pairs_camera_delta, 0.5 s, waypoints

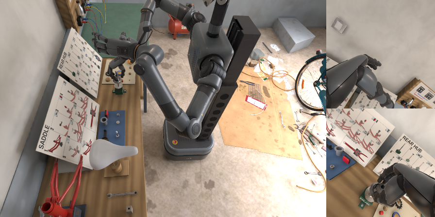R -283 -201 1150, -3 65 76, -98 15 -16, 33, tips 17 22 123, 26 71 124, 6 73 125, -15 72 121. L -219 -299 757, -45 -62 64, 89 -26 38, 96, tips 17 13 122, 29 -106 123, 6 -107 125, -18 -107 121. Base. Camera 1754, 7 -61 -79

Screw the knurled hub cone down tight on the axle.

R: position x=+3 y=+1 z=+0 rotation rx=-0.3 ry=-2.1 rz=-2.9 grip=-3 thumb thumb_x=-1 thumb_y=-1 thumb_z=+0 index index_x=+0 index_y=+0 index_z=+0 middle middle_x=+0 middle_y=-7 middle_z=-1 ring ring_x=+0 ring_y=+0 ring_z=+0 | L: position x=+1 y=+0 z=-1 | base forward=+0 left=+0 turn_left=+0.0
